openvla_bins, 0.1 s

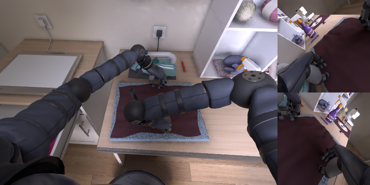R 85 147 593, 0 61 79, 96 -21 16, 22, tips 15 29 124, 21 65 125, 4 67 125, -12 64 122, -27 65 110. L 97 -38 738, 0 61 79, -99 -12 9, 21, tips 15 -31 124, 21 -66 125, 4 -67 125, -13 -64 122, -27 -66 109. Base. Head 15 52. Camera 1335, 0 -62 -79

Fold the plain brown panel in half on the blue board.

128 128 128 128 128 128 7 128 132 127 128 126 127 128 127 128 128 128 128 128 128 128 128 128 128 128 128 128 20 128 128 128 128 129 128 128 128 128 128 128 128 128 128 128 128 128 128 128 128
